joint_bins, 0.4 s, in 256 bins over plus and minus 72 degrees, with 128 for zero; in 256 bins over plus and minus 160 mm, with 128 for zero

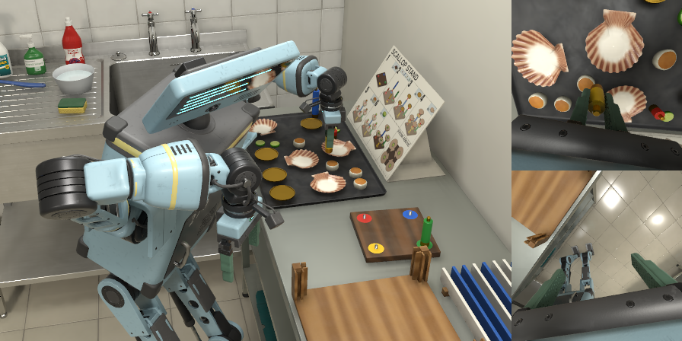R joints 13 134 32 124 137 -81 46, 333 -275 1189, 0 0 -100, 0 -100 0, 110. L joints 119 115 -94 125 90 -95 38, 243 539 991, 0 0 -100, -46 89 -1, 23. Torso joints 453. Base. Camera 807 -1209 2092, -35 76 -55, 91 42 -1

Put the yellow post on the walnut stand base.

128 128 128 128 128 128 128 255 129 104 124 135 130 131 188 31 128 128 128 128
